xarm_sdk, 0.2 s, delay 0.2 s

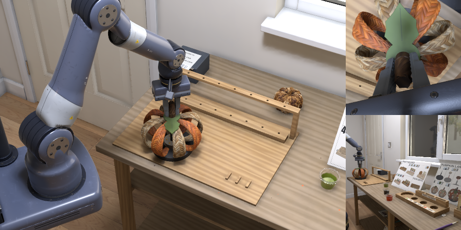R 468 115 908, 0 0 -100, -98 18 0, 22. Base. Camera -55 -1100 2115, 29 67 -68, 91 -41 -2
arm.set_servo_cartesian([467.7, 114.5, 908.1, 179.8, 0.0, -100.1])
arm.set_gripper_position(173)
base.move(0.0, 0.0, 0.0)

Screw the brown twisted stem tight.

arm.set_servo_cartesian([467.3, 114.2, 907.5, 179.9, 0.0, -144.1])
arm.set_gripper_position(97)
base.move(0.1, -0.1, 0.0)
